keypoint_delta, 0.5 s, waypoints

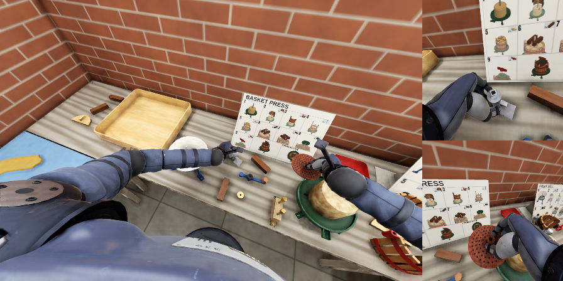R 372 544 271, -20 91 37, 88 0 48, 7, tips 15 32 124, 15 63 125, 7 45 63, -10 43 56, -22 41 51. L 118 736 424, 47 88 1, 2 0 -100, 12, tips 16 -27 124, 15 -64 126, 6 -44 74, -10 -40 66, -22 -39 59. Base. Head 17 55. Camera 1542, 0 82 57, 100 0 0

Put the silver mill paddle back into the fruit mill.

R500499500506501503494501496t501511497i501490497m500500500r500500500l500500501 L500497500500500511501500487t500486498i501511497m500500497r500500497l501500497 B500500500
